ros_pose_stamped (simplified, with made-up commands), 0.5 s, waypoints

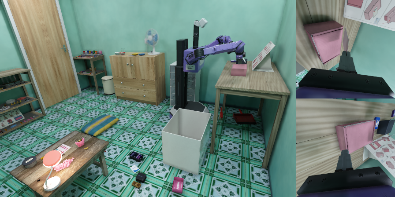R 532 -214 564, 11 55 -83, -8 84 54, 0. L 504 29 611, 67 -41 -62, 67 0 74, 0. Base. Camera 564 -2006 950, -47 78 -40, 87 49 -7
right_pose: {position: {x: 0.5322, y: -0.2143, z: 0.5637}, orientation: {x: -0.024, y: 0.956, z: 0.284, w: 0.066}}
right_gripper: {position: 0.0000}
left_pose: {position: {x: 0.5042, y: 0.0290, z: 0.6114}, orientation: {x: 0.694, y: 0.572, z: 0.146, w: 0.413}}
left_gripper: {position: 0.0002}
base: {forward: 0.0000, left: 0.0000, turn_left: 0.000}

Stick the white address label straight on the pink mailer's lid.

right_pose: {position: {x: 0.5322, y: -0.2143, z: 0.5637}, orientation: {x: -0.024, y: 0.956, z: 0.285, w: 0.066}}
left_pose: {position: {x: 0.5091, y: -0.0725, z: 0.5996}, orientation: {x: 0.692, y: 0.574, z: 0.147, w: 0.413}}
left_gripper: {position: 0.0000}
